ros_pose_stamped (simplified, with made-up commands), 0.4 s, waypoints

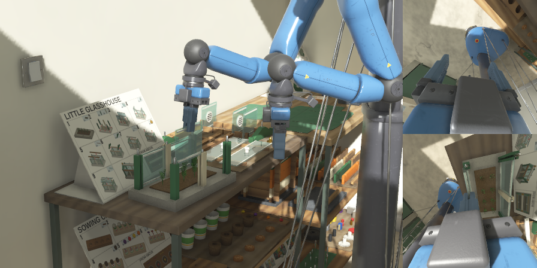R 470 122 234, 9 15 -99, 86 -52 0, 3. L 211 251 216, 0 0 -100, 0 -100 0, 94. Base. Camera 301 1917 734, 7 -96 -28, -100 -7 1
right_pose: {position: {x: 0.4701, y: 0.1223, z: 0.2341}, orientation: {x: -0.868, y: -0.489, z: -0.074, w: 0.043}}
right_gripper: {position: 0.0030}
left_pose: {position: {x: 0.2114, y: 0.2513, z: 0.2163}, orientation: {x: 1.000, y: -0.001, z: 0.000, w: 0.000}}
left_gripper: {position: 0.0940}
base: {forward: 0.0000, left: 0.0000, turn_left: 0.000}

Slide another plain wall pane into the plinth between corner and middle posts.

right_pose: {position: {x: 0.4693, y: 0.1225, z: 0.1946}, orientation: {x: -0.868, y: -0.489, z: -0.075, w: 0.043}}
right_gripper: {position: 0.0000}
left_pose: {position: {x: 0.2114, y: 0.2512, z: 0.2163}, orientation: {x: 1.000, y: -0.001, z: 0.000, w: 0.000}}
base: {forward: -0.0002, left: 0.0000, turn_left: 0.000}
